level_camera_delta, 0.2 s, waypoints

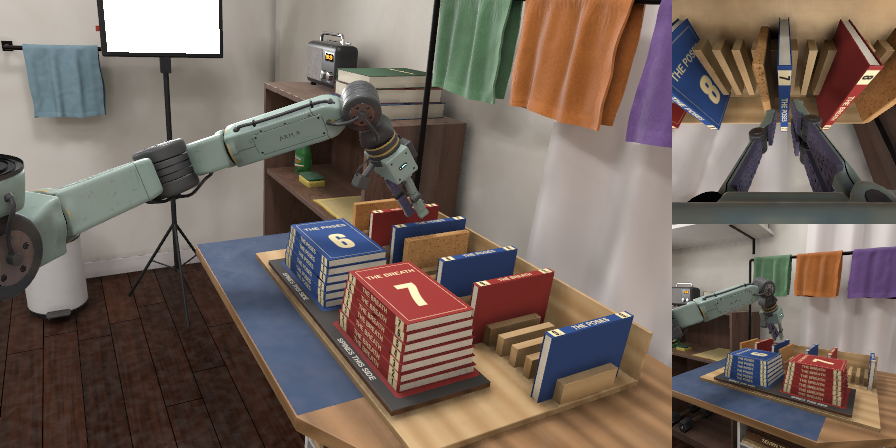R 178 360 1036, 51 82 25, -43 -1 90, 19. Base. Camera 526, 2 36 93, 100 -5 0

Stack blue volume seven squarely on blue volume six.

R506510504 B500500500
